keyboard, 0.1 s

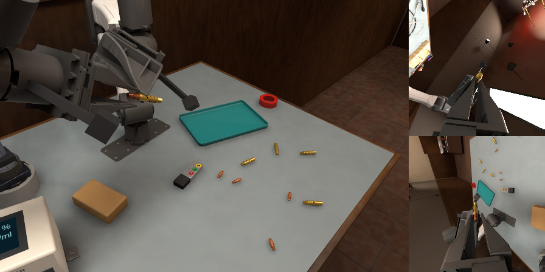R -91 218 356, 52 50 69, -21 86 -46, 18. L -78 228 381, -3 -15 -99, 52 -85 12, 9. Camera 527, 3 62 78, 100 -5 0

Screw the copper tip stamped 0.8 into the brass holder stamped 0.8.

R> i3 e2 j3 x12 L> x5
